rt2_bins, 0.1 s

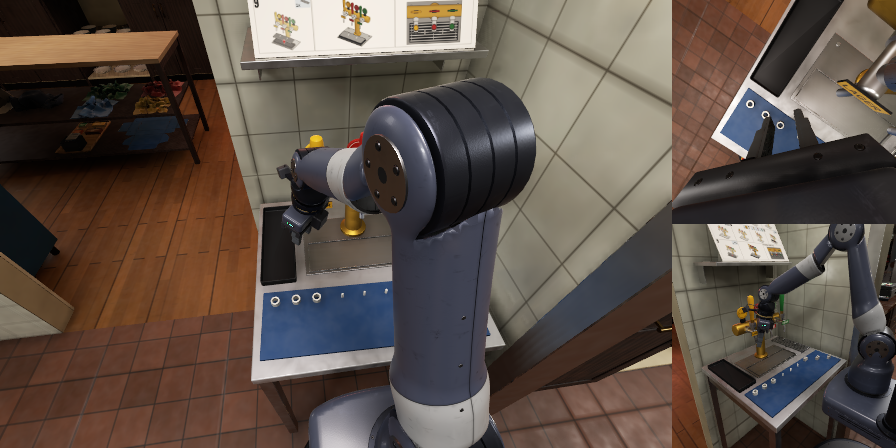R 497 161 209, 17 17 -97, 78 -63 3, 30. Base. Head -8 47. Camera 19 143 756, 67 -9 -74, -13 -99 0

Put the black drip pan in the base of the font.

0 127 132 116 126 129 142 185 128 128 128 128 128
